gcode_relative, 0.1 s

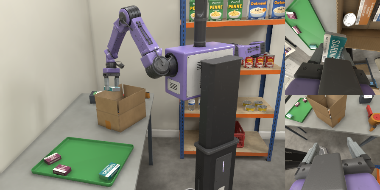R 425 -188 299, 21 76 -61, 96 -27 0, 94. L 417 365 301, -25 16 -96, 18 -96 -21, 58. Base. Camera -938 866 777, 83 -44 -35, -48 -88 -4

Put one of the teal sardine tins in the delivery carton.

T1 G91 G1 X0.0 Y0.0 Z0.0 A0.0 B0.0 C0.0 S93.6
T2 G91 G1 X23.0 Y-14.4 Z-6.3 A-1.6 B-1.9 C1.6 S53.7
